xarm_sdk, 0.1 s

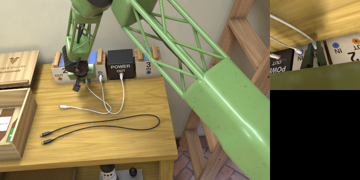R 1029 -63 878, 36 -29 -89, 64 77 0, 11. Base. Camera 141 390 1697, 57 -47 -68, -67 -74 -5
arm.set_servo_cartesian([1028.6, -63.2, 877.8, 179.9, 27.6, 140.5])
arm.set_gripper_position(93)
base.move(0.0, 0.0, 0.0)

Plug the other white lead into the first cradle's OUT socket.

arm.set_servo_cartesian([1033.6, -67.1, 878.3, 179.8, 27.6, 140.5])
arm.set_gripper_position(0)
base.move(-0.1, 0.0, 0.0)
